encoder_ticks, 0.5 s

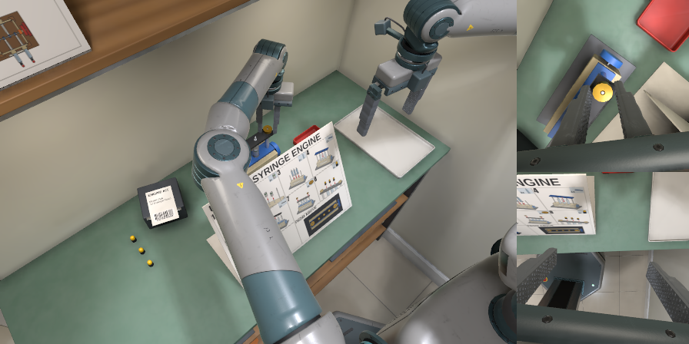R joints 121 44 -93 116 -62 97 -106, 482 -203 365, 0 0 -100, 0 -100 0, 128. L joints 97 0 -100 53 -79 86 -164, 736 -35 175, 0 0 -100, -58 -81 0, 33. Torso joints 685. Base. Camera 138 333 977, 49 -27 -83, -49 -87 0
3427,2546,994,3369,1348,3151,838,128,3156,2053,913,2653,1154,3031,183,33,685,0,0,2048

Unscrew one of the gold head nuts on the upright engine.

3427,2546,994,3369,1349,3151,838,128,3160,2054,905,2657,1161,3028,382,0,685,0,0,2048
